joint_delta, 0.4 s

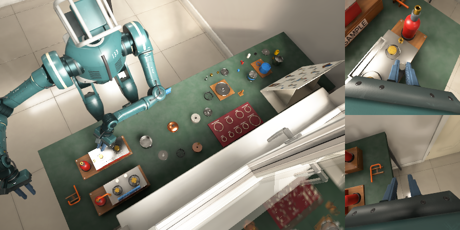R joints -5 72 20 90 -105 68 -5, 470 -579 133, 58 -1 -82, -2 -100 -1, 29. L joints 60 -4 -78 87 -131 70 18, 407 -210 58, 21 -50 -84, -92 -38 -1, 17. Torso joints 316. Base. Camera 826 -143 1299, -29 28 -92, 52 85 9

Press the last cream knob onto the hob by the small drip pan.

R502501496498501498499500 L485498502491489495491483 B500500500
